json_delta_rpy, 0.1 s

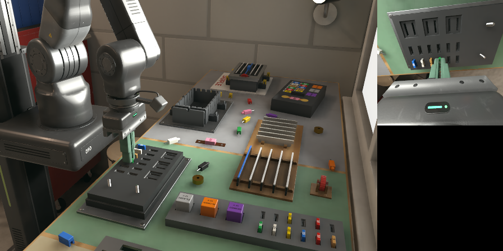R 339 -151 51, 1 0 -100, -1 -100 0, 4. Base. Camera 697 -773 466, -29 85 -43, 95 33 0

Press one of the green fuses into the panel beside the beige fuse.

{"arm": {"position": {"x": 0.1, "y": 0.0, "z": 0.0}, "rotation": {"roll": -0.2, "pitch": 0.3, "yaw": 0.0}, "grip": 0.17}}
